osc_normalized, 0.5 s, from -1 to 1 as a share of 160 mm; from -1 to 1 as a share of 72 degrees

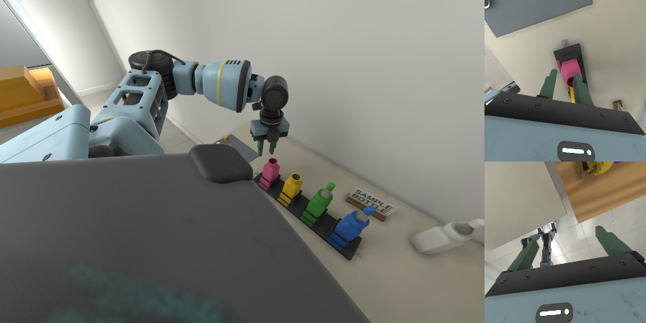R 352 -363 251, 0 -1 -100, 0 -100 1, 110. L 426 385 167, 0 0 -100, 95 -31 -1, 32. Base. Head 58 47. Camera 132 68 560, 36 59 -73, 85 -52 0

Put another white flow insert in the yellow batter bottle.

[0.000, 0.000, 0.000, 0.000, 0.000, 0.000, -1.00, -0.165, 0.683, -0.210, 0.003, -0.003, 0.104, 0.42, 0.000, 0.000, 0.000, 0.000, 0.000]
